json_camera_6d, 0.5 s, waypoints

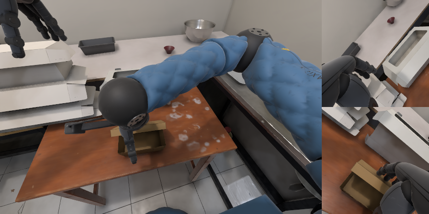R -80 96 381, 4 82 56, -16 -55 82, 96, tips 17 -23 117, 30 118 117, 6 119 118, -19 118 114. L -275 -149 289, -1 73 68, -7 68 -73, 96, tips 17 13 122, 29 -106 123, 6 -107 125, -18 -107 121. Camera 1167, 0 -67 -74
{"right": {"position": [-0.080, 0.096, 0.381], "rotation": [-0.986, 0.121, -0.111, -0.160, -0.552, 0.818], "gripper": 0.096, "thumb": [0.017, -0.023, 0.117], "index": [0.030, 0.118, 0.117], "middle": [0.006, 0.119, 0.118], "ring": [-0.019, 0.118, 0.114]}, "left": {"position": [-0.275, -0.149, 0.289], "rotation": [0.998, 0.049, -0.045, -0.067, 0.678, -0.732], "gripper": 0.096, "thumb": [0.017, 0.013, 0.122], "index": [0.029, -0.106, 0.123], "middle": [0.006, -0.107, 0.125], "ring": [-0.018, -0.107, 0.121]}}

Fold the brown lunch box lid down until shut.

{"right": {"position": [-0.074, 0.152, 0.395], "rotation": [-0.987, 0.124, -0.107, -0.155, -0.496, 0.854], "gripper": 0.096, "thumb": [0.017, -0.025, 0.116], "index": [0.030, 0.117, 0.117], "middle": [0.006, 0.118, 0.117], "ring": [-0.019, 0.118, 0.114]}, "left": {"position": [-0.275, -0.149, 0.290], "rotation": [0.998, 0.050, -0.045, -0.067, 0.678, -0.732], "gripper": 0.096, "thumb": [0.017, 0.013, 0.122], "index": [0.029, -0.106, 0.123], "middle": [0.006, -0.107, 0.125], "ring": [-0.018, -0.107, 0.121]}}
